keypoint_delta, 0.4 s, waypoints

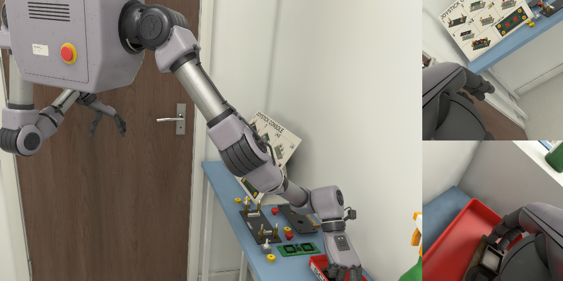R 391 661 774, -1 100 -1, 25 -1 -97, 67, tips 15 5 124, 24 87 126, 5 87 125, -11 40 64, -27 38 58. L -373 465 1306, 0 100 0, -94 0 -34, 96, tips 15 12 123, 26 -105 124, 5 -106 125, -16 -106 122, -40 -102 103. Base. Camera 1484, 2 34 94, 100 -6 0

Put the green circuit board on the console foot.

R500477501t500500500i500500500m500501500r500500502l500500500 B500500500
